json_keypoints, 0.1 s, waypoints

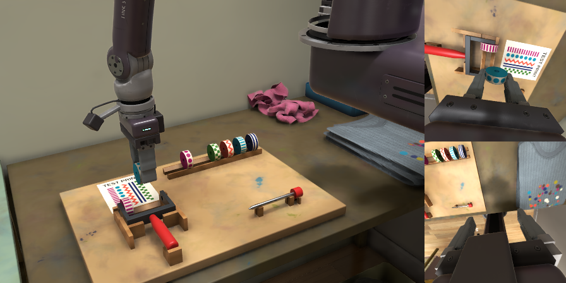R 339 -88 314, 0 0 -100, 0 -100 0, 94. L 437 333 113, 1 -1 -100, 100 -6 1, 42. Base. Camera -295 588 529, 79 -44 -43, -51 -86 -4
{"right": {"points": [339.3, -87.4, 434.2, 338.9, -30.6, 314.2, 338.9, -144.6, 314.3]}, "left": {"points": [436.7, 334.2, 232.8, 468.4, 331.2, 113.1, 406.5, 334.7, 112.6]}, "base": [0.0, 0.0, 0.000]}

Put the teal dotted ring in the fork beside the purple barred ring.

{"right": {"points": [338.5, -88.1, 434.3, 338.4, -31.2, 314.3, 338.4, -145.2, 314.4]}, "left": {"points": [423.4, 347.8, 230.5, 450.1, 346.4, 110.6, 398.0, 348.9, 110.4]}, "base": [0.6, -0.4, 0.000]}
